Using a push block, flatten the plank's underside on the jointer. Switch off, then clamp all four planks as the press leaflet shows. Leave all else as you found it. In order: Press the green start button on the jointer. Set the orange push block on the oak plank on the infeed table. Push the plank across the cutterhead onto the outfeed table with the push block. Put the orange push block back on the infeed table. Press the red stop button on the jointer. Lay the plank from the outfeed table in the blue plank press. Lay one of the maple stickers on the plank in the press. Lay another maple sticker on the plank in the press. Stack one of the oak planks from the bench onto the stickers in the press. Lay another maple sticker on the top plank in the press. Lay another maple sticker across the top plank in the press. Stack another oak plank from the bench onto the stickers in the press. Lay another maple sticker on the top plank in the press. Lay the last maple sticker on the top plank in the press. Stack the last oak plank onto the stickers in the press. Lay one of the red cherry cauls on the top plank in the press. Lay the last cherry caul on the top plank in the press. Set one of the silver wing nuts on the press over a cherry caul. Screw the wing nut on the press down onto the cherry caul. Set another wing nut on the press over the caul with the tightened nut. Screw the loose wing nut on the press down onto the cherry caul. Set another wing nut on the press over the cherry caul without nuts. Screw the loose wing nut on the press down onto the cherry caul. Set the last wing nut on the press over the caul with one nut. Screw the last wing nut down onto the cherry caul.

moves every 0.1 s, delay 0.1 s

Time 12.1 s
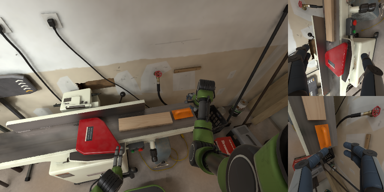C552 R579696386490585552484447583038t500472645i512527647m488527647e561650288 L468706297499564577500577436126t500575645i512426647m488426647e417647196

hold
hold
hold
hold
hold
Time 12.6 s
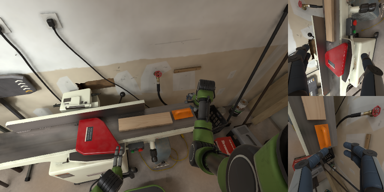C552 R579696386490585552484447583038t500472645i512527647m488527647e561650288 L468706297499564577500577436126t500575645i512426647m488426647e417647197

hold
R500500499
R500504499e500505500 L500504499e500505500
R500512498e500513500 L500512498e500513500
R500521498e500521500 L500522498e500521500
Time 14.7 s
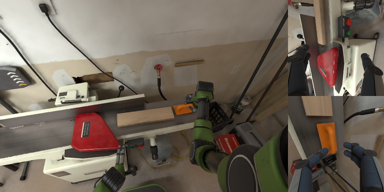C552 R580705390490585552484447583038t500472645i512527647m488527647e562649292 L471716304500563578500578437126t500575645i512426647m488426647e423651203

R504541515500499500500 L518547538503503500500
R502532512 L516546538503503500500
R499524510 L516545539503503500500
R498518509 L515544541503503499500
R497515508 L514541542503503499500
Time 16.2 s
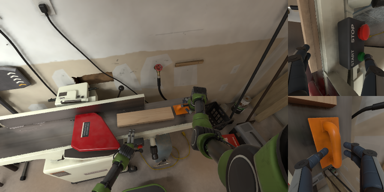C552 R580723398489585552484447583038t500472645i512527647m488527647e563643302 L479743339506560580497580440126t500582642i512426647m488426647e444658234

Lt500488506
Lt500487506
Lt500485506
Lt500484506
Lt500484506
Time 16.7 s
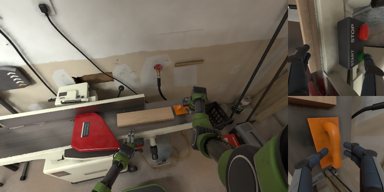C552 R580723398489585552484447583038t500472645i512527647m488527647e563643302 L479744338506561579497580440126t500580643i512426647m488426647e444658234

Lt500483506
Rt500504500i500495500m500495500 L499499505t500483507
R499498500 L501498497t500482507
R499496500t500505500i500495500m500495500 L503497487t500482507
R499495500t500504500i500495500m500495500 L505496479t500482506
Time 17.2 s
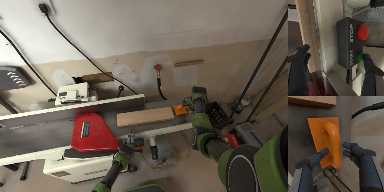C552 R580723398489585552484447583031t500475645i512523647m488523647e564643302 L479744337506560580497580440126t500577645i512426647m488426647e443658233

R500494499t500504500i500495500m500495500 L505492472t500485505
R500495498t500504500i500495500m500495500 L498480466502499500500t500490503
Rt500499500i500495500m500495500 L489467461499497500500t500496501
Rt500499500i500495500m500495500 L482456457497496500500t500509497
Ri500494500m500494500 L478450457497496500500t500513496
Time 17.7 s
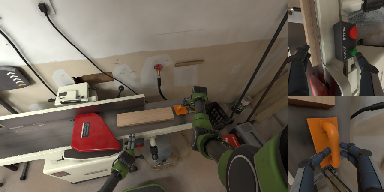C552 R580721397489585552484447583022t500477646i512516647m488516647e564643301 L478735324504559580497580441121t500564649i512426647m488426647e436657219

Ri500494500m500497500 L477448458497496500500t500511496
Rt500513495i500491496m500491496 L478447458497496500500
Rt500526488i500483491m500483491 L478446459497496501500
Rt500535482i500476487m500475487 L480448461497497501500
Rt500533483 L485461472498497500500
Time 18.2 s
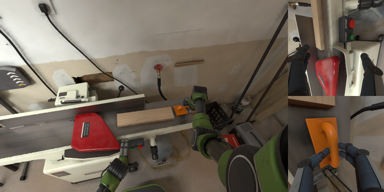C552 R580721397489585552484447583017t500479644i512513646m488513646e564643301 L471717309500563578500578437126t500575646i512426647m488426647e426652203

Rt500531484
Ri500475487 L496491493499499500500
hold
hold
hold
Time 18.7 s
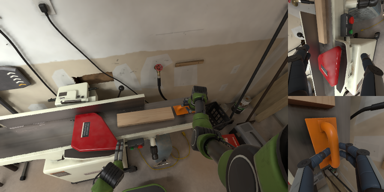C552 R580721397489585552484447583016t500480644i512513646m488513646e564643301 L468710304499565576501576435126t500575645i512426647m488426647e423650199

hold
R505478496
R512459494501501500500
R530453488502504499500
R547461482502506499500
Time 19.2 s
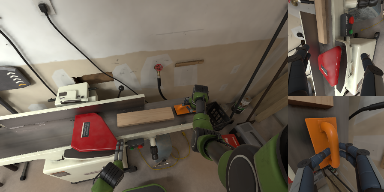C552 R582714396490585552484447583016t500480644i512513646m488513646e564645298 L468710304498565576501576435126t500575645i512426647m488426647e423650199

R560473475501507500500
R566481472501508500500
R567487468501509500500
R567489466501509499500
R565491463500509499500
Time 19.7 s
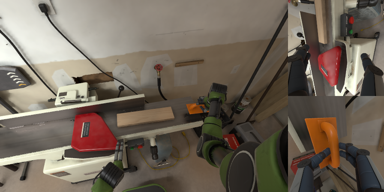C552 R609705385496584555493445583016t500480644i512513646m488513646e571647292 L467710304498565576501576435126t500575645i512426647m488426647e423650199

R564492461500509499500
R562494457500510500500
R561495454500510500500
R559496452500510500500
R557496450499510499500
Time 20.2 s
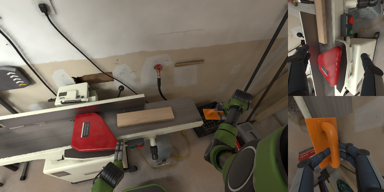C552 R634703369503583555504445583016t500480644i512513646m488513646e579648286 L467710304498565576501576435126t500575645i512426647m488426647e423650199

R554496447499510499500
R552497445499509499500
R550498443499509500500
R547498441500510500500
R545498439500510500500
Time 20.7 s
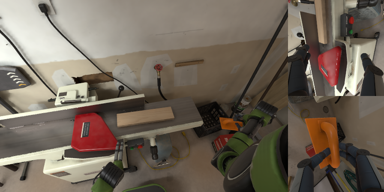C552 R653702350510584553514446583016t500480644i512513646m488513646e585648279 L467710304498565576501576435126t500575645i512426647m488426647e423650200

R542499436499510500500
R539499434499510500500
R536500433499510500500
R533500432499510501500
R529501434499509501500
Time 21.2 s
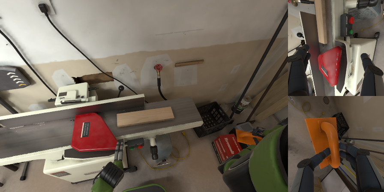C552 R669702325516584551525446581016t500480644i512513646m488513646e588649270 L467710304498565576501576435126t500575645i512426647m488426647e423650200

R520500451499507501500
R511500471
hold
hold
hold
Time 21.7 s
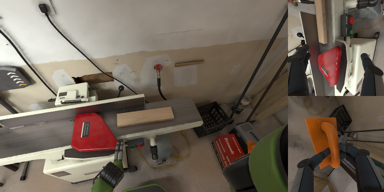C552 R676703311519585549531447579016t500480644i512513646m488513646e590649267 L467710304498564576501576436126t500575645i512426647m488426647e423650200

hold
hold
Rt500530485m500475487
B501504505
B504516516
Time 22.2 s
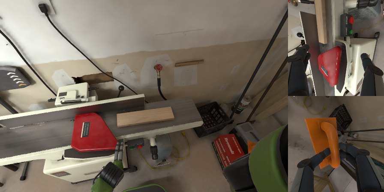C552 R676703310519585549532447579016t500480644i512513646m488513646e590649267 L467710304498564576501576436126t500575645i512426647m488426647e423650200

B508531531
R493495500500500499500 B512544543
R491494501 B513552552
B514555555
B513552552
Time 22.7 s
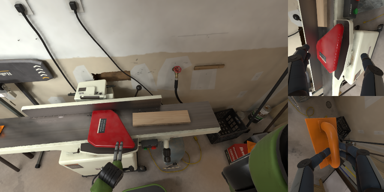C552 R675703310519585549531447579016t500480644i512513646m488513646e585649268 L466710304498565576501576435126t500575645i512426647m488426647e420650197

B511544544
B507532533
B504516518
B503507510
B508512515
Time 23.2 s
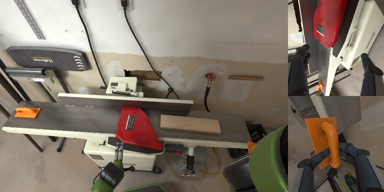C552 R678702310520585549531447579016t500480644i512513646m488513646e593649267 L469710304499564576501576436126t500575645i512426647m488426647e426650200

B515527530
B522540543
B527548552
Ri500474486 B528551555
B526549552
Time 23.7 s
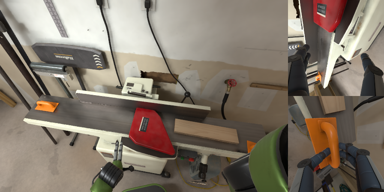C552 R675702310520585549531447579016t500480644i512513646m488513646e589649266 L467710304499565576502576435126t500575645i512426647m488426647e424650198

B522540544
B515528533
B507514518
hold
hold
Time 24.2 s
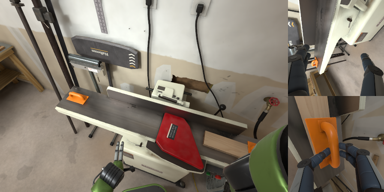C552 R678702310520585549531447579016t500480644i512513646m488513646e593649266 L469710303499565576501576435126t500575645i512426647m488426647e425650199

hold
hold
hold
hold
hold
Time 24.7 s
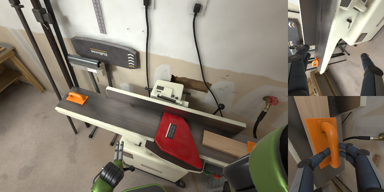C552 R676703310519585549531447579016t500480644i512513646m488513646e590649266 L467710304498565576501576435126t500575645i512426647m488426647e424650199

hold
hold
hold
hold
hold
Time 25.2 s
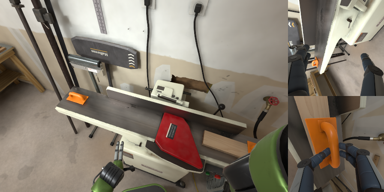C552 R676703311519585549531447579016t500480644i512513646m488513646e590649267 L467710304498564576501576436126t500575645i512426647m488426647e423650200

hold
hold
hold
hold
hold
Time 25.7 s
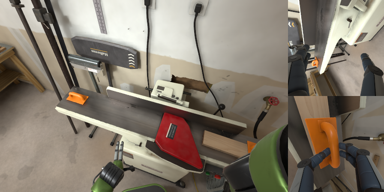C552 R676703311519585549531447579016t500480644i512513646m488513646e590649267 L467710304498565576501576436126t500575645i512426647m488426647e423650200

hold
Rt500529486
hold
hold
hold
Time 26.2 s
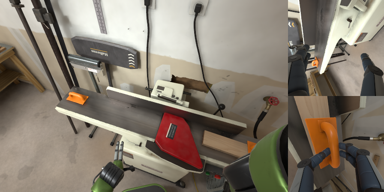C552 R676703311519585549531447579016t500480644i512513646m488513646e590649267 L467710304498565576501576436126t500575645i512426647m488426647e423650200

hold
hold
hold
hold
hold
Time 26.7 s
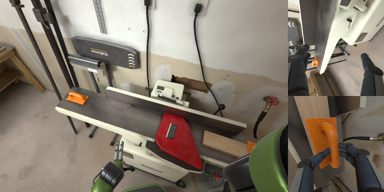C552 R676703311519585549531447579016t500480644i512513646m488513646e590649267 L467710304498565576501576436126t500575645i512426647m488426647e423650200

hold
hold
hold
hold
hold
